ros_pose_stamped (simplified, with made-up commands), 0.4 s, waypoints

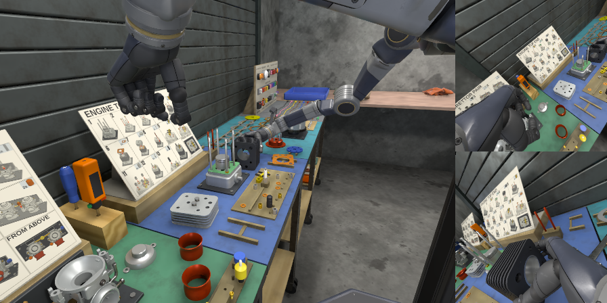R 581 -205 63, -7 93 -37, 100 8 0, 96, tips 15 -15 121, 21 106 124, 4 99 126, -13 99 122, -27 96 106. L 461 437 356, -6 -17 -98, -94 34 0, 8, tips 17 -31 106, 18 -63 107, 7 -44 74, -10 -40 66, -22 -39 59. Base. Camera 231 735 457, 39 -84 -37, -91 -41 -4
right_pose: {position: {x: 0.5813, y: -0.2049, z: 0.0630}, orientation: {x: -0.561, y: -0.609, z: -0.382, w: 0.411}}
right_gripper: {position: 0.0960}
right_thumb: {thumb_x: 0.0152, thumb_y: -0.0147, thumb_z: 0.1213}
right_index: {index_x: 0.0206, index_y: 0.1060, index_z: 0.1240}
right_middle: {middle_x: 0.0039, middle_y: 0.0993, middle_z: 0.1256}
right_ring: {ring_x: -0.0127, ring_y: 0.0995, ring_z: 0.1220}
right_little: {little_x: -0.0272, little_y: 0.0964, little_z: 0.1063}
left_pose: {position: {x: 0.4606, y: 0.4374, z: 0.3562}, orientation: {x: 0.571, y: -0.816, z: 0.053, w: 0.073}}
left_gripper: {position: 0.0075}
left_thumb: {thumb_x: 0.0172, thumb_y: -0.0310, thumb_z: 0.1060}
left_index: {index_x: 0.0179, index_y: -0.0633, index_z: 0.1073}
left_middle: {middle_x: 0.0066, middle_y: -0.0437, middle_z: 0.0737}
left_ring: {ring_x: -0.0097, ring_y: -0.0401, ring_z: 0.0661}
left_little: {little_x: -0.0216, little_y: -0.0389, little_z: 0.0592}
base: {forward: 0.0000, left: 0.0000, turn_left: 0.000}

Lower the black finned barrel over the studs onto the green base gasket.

right_pose: {position: {x: 0.5806, y: -0.1988, z: 0.0684}, orientation: {x: -0.578, y: -0.628, z: -0.354, w: 0.382}}
right_gripper: {position: 0.0884}
right_thumb: {thumb_x: 0.0162, thumb_y: 0.0312, thumb_z: 0.1238}
right_index: {index_x: 0.0201, index_y: 0.0776, index_z: 0.1293}
right_middle: {middle_x: 0.0039, middle_y: 0.0822, middle_z: 0.1246}
right_ring: {ring_x: -0.0123, ring_y: 0.0931, ring_z: 0.1230}
right_little: {little_x: -0.0273, little_y: 0.0967, little_z: 0.1068}
left_pose: {position: {x: 0.4605, y: 0.4378, z: 0.3561}, orientation: {x: 0.570, y: -0.816, z: 0.053, w: 0.073}}
left_gripper: {position: 0.0072}
left_thumb: {thumb_x: 0.0173, thumb_y: -0.0310, thumb_z: 0.1060}
left_index: {index_x: 0.0183, index_y: -0.0627, index_z: 0.1073}
left_middle: {middle_x: 0.0066, middle_y: -0.0437, middle_z: 0.0731}
left_ring: {ring_x: -0.0097, ring_y: -0.0403, ring_z: 0.0659}
left_little: {little_x: -0.0215, little_y: -0.0392, little_z: 0.0585}
base: {forward: -0.0001, left: -0.0001, turn_left: 0.000}
